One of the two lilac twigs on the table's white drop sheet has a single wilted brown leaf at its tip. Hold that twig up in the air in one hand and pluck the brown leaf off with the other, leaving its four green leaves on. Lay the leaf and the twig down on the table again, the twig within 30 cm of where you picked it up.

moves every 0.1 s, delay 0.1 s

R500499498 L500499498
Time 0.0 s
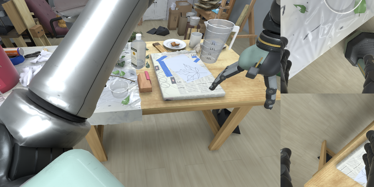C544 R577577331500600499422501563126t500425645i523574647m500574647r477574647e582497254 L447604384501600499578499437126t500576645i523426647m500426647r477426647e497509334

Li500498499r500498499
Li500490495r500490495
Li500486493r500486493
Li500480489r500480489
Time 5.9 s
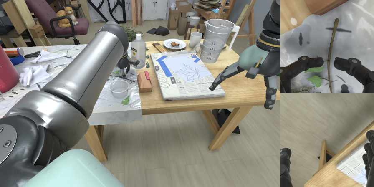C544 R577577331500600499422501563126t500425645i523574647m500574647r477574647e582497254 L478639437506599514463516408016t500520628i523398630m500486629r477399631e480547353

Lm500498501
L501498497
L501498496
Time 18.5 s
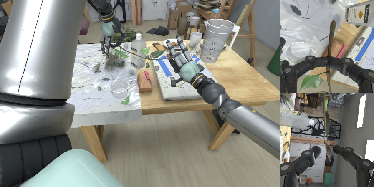C544 R535585394447488584484404476018t500481645i523599632m500517647r477599632e601576263 L473587427516596523579473555000t500510629i523422645m500496631r477422645e472496334

Rt500504500m500495500
Rt500504500m500495500
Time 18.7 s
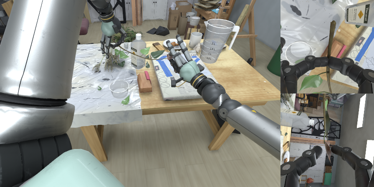C544 R535585394447488584484404476013t500483645i523599632m500514647r477599632e601576263 L473587427516596523579473555000t500510629i523422645m500496631r477422645e472496334

Rt500504500m500495500
Rt500504500m500495500
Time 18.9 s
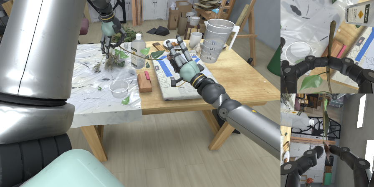C544 R535585394447488584484404476008t500485645i523599632m500511647r477599632e601576263 L473587427516596523579473555000t500510629i523422645m500496631r477422645e472496334

Rt500502500m500499499
Rt500509497i500502498m500485493r500502498
Rt500518491i500499501m500471483r500499501
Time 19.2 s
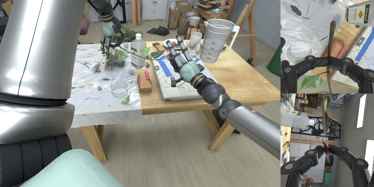C544 R535585394447488584484404476006t500486645i523599632m500510647r477599632e601576263 L473587427516596523579473555000t500510629i523422645m500496631r477422645e472496334

Rt500525485i500496503m500463474r500496503
R500497498500500501500t500524486i500494505m500464475r500494505
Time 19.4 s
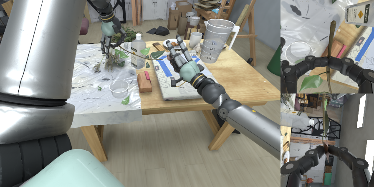C544 R535585394447488584484404476003t500487645i523598633m500508646r477598633e600576263 L473587427516596523579473555000t500510629i523422645m500496631r477422645e472496334

R500493497502499504500t500524486i500494505r500494505 L499499498500500498500
R499488495504498508500i500493505m500464476r500493505 L499499498499501497500
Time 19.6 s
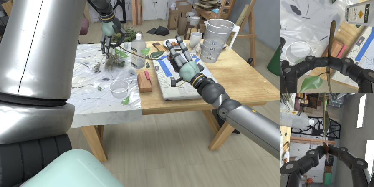C544 R535584394447488584484404476001t500488644i523595635m500508646r477595635e600576263 L473587427516596523579473555000t500510629i523422645m500496631r477422645e472496334

R497486495505497510500i500496503r500496503 L499498499498501496500t500484487m500522482r500499499
R497485495505497510500 L499498499498501496500
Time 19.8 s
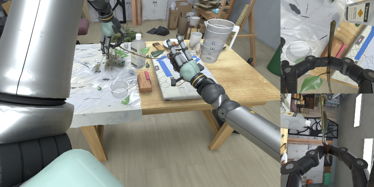C544 R534582393447483583490404473001t500489644i523591638m500508646r477591638e600578263 L473587427518596522579472554000t500510629i523422645m500496631r477422645e470496334

R497485495505497510500 L499499499498501496500
R497484495506496511500t500522488i500500499m500463474r500500499 L500499499499501496500r500501500
